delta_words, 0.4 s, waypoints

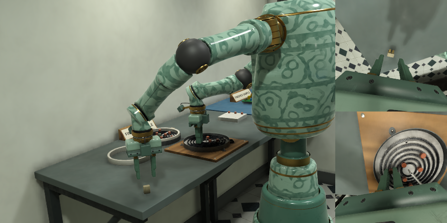R 101 501 1517, 1 100 0, 39 0 92, 11. L -106 483 1145, -1 100 0, 97 1 24, 40. Base. Camera 551, -2 23 97, 100 7 0

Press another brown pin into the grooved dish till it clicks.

R right 1 down 13 away 1 tipaway 0 close 11 L left 1 down 1 B500500500
